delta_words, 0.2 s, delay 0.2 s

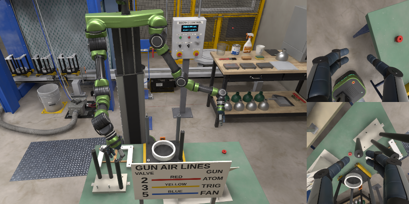R -222 909 796, 0 100 0, -82 0 57, 38, tips 0 -28 145, 12 27 147, -12 27 146. L 545 1116 1329, 16 94 -29, -42 -20 -89, 43, tips 0 31 145, 12 -30 146, -12 -30 146. Base. Camera 1221, -1 56 83, 100 2 0

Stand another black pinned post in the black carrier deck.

R left 1 down 41 open 1t500500500i500500500m500500500 L right 0 open 1t500500500i500500500m500500500 B500500500
